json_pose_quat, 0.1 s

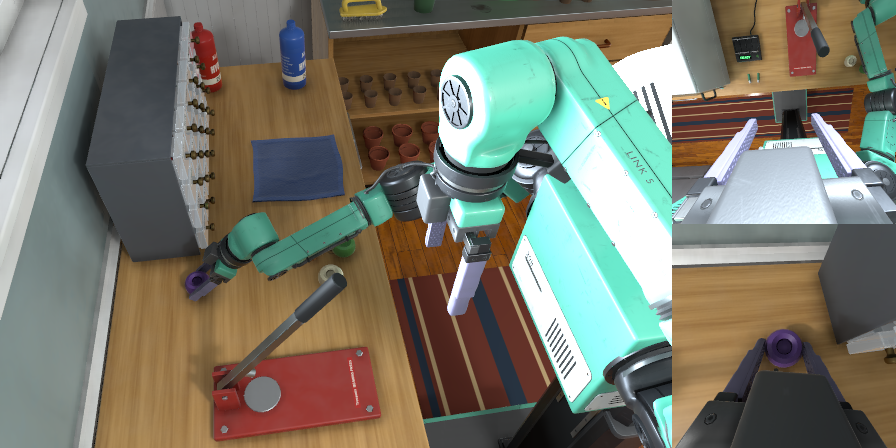R 692 -330 20, 61 -13 -78, -20 -98 1, 53. L 332 25 502, 0 2 -100, 1 -100 -2, 80. Camera 500 342 984, -10 -63 -77, -99 14 0
{"right": {"position": [0.692, -0.330, 0.020], "rotation": [0.035, 0.940, -0.092, 0.328], "gripper": 0.053}, "left": {"position": [0.332, 0.025, 0.502], "rotation": [0.009, -1.000, -0.003, -0.001], "gripper": 0.080}}

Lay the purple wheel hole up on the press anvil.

{"right": {"position": [0.692, -0.329, 0.027], "rotation": [0.035, 0.940, -0.092, 0.327], "gripper": 0.043}}
